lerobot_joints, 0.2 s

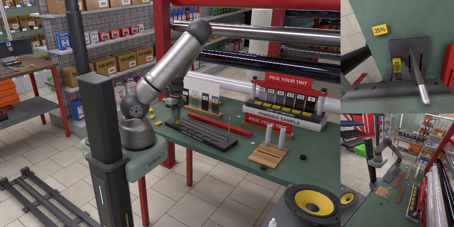R joints 39 44 60 132 -55 48 -20, 372 60 50, -13 -6 -99, 98 -13 -12, 21. Torso joints 565. Base. Camera -654 -767 715, 69 58 -43, 63 -78 -4
{"j1.pos": 39.0, "j2.pos": 43.5, "j3.pos": 59.6, "j4.pos": 132.3, "j5.pos": -55.4, "j6.pos": 48.1, "j7.pos": -20.3, "grip.pos": 19, "t1.pos": 564.7, "forward.pos": 0.0, "left.pos": 0.0, "turn_left.pos": 0.0}

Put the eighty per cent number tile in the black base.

{"j1.pos": 38.4, "j2.pos": 44.0, "j3.pos": 58.8, "j4.pos": 132.1, "j5.pos": -56.1, "j6.pos": 47.8, "j7.pos": -19.9, "grip.pos": 0, "t1.pos": 564.7, "forward.pos": 0.0, "left.pos": 0.0, "turn_left.pos": 0.0}
